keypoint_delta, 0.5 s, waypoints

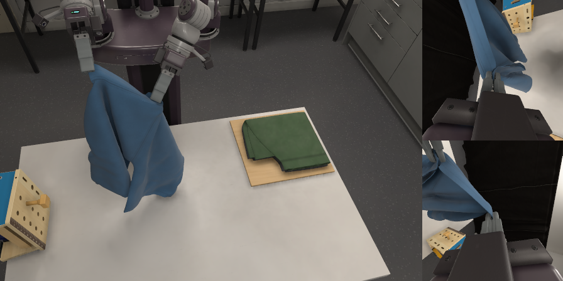R -249 525 582, 24 47 -85, 14 -88 -45, 4. L -107 638 611, -40 71 -58, -14 57 81, 7. Base. Camera 1139, 4 80 60, 100 -5 0

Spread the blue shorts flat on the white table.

R511481501504511508507503503 L513492511493528539507473462 B500500500
